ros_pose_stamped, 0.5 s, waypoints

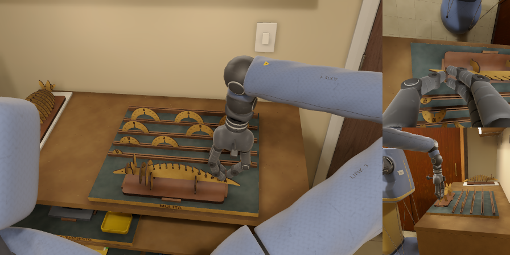R 589 -274 103, -4 12 -99, 1 99 12, 0, tips 0 -11 176, 15 10 178, -15 10 178. Base. Camera -147 -307 905, 75 14 -65, 14 -99 -4
pose: {position: {x: 0.5887, y: -0.2743, z: 0.1027}, orientation: {x: -0.003, y: -0.998, z: -0.060, w: 0.021}}
gripper: {position: 0.0000}
thumb: {thumb_x: 0.0000, thumb_y: -0.0110, thumb_z: 0.1760}
index: {index_x: 0.0152, index_y: 0.0097, index_z: 0.1780}
middle: {middle_x: -0.0152, middle_y: 0.0102, middle_z: 0.1778}
base: {forward: 0.0000, left: 0.0000, turn_left: 0.000}

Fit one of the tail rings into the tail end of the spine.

pose: {position: {x: 0.5885, y: -0.2739, z: 0.0980}, orientation: {x: -0.002, y: -0.998, z: -0.060, w: 0.021}}
thumb: {thumb_x: 0.0000, thumb_y: -0.0080, thumb_z: 0.1750}
index: {index_x: 0.0152, index_y: 0.0077, index_z: 0.1770}
middle: {middle_x: -0.0152, middle_y: 0.0082, middle_z: 0.1768}
